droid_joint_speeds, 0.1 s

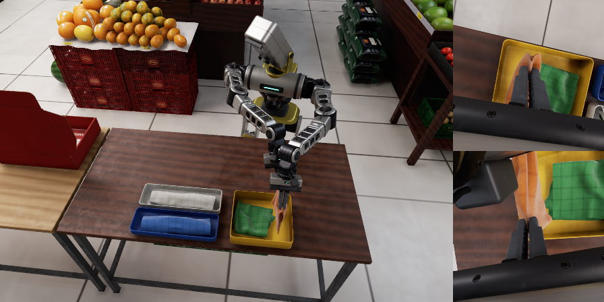R joints 104 -18 -99 34 -80 65 -143, 591 166 195, 39 29 -87, 32 -93 -17, 5. L joints 103 14 -103 38 -90 73 39, 699 196 197, 44 9 -89, 23 -97 1, 4. Torso joints 339. Base. Camera 1373 216 1159, -65 -23 -72, -34 94 0

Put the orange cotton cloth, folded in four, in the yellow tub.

[-0.13, 0.12, -0.01, 0.29, -0.08, -0.37, 0.16, 0.94, -0.06, 0.09, -0.13, 0.18, -0.17, -0.07, 0.19, 1.00, 0.000, 0.000, 0.000, 0.00]
